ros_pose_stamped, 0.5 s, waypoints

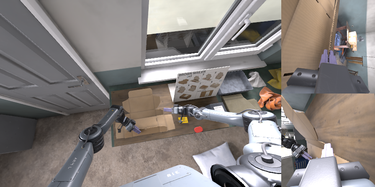R 345 -279 57, 40 70 -59, 5 -66 -75, 0. L 240 -8 45, -66 -53 -53, -67 9 73, 7. Base. Head -17 69. Camera 213 -16 964, 35 -10 -93, -29 -96 0
right_pose: {position: {x: 0.3445, y: -0.2793, z: 0.0573}, orientation: {x: -0.890, y: 0.061, z: -0.196, w: 0.408}}
right_gripper: {position: 0.0000}
left_pose: {position: {x: 0.2405, y: -0.0084, z: 0.0448}, orientation: {x: 0.668, y: -0.566, z: -0.088, w: 0.475}}
left_gripper: {position: 0.0069}
base: {forward: 0.0000, left: 0.0000, turn_left: 0.000}
head: {pan: -0.289, tilt: 1.201}

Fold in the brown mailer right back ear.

right_pose: {position: {x: 0.3718, y: -0.2699, z: 0.0331}, orientation: {x: -0.889, y: 0.061, z: -0.196, w: 0.408}}
right_gripper: {position: 0.0001}
left_pose: {position: {x: 0.2400, y: -0.0063, z: 0.0420}, orientation: {x: 0.666, y: -0.571, z: -0.087, w: 0.472}}
left_gripper: {position: 0.0004}
